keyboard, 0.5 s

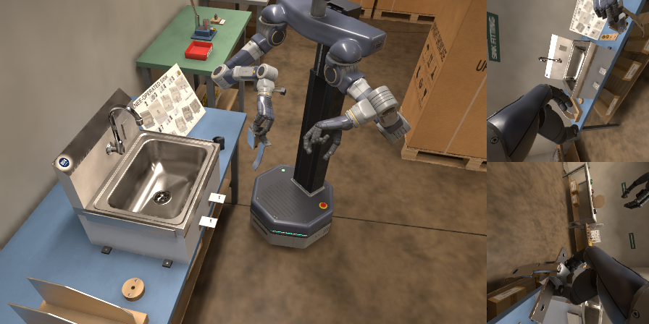R 75 945 1180, -46 85 -25, 42 -3 -91, 28, tips 15 24 124, 23 67 126, 7 67 126, -10 43 55, -22 41 51. L 244 754 836, -32 82 -48, 90 10 -43, 37, tips 15 -21 124, 24 -73 125, 6 -73 125, -10 -41 66, -22 -39 60. Base. Camera 1927, 1 69 72, 100 -2 0

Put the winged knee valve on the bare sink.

R> x15 L> d1 x1 B 43 126 -11.0
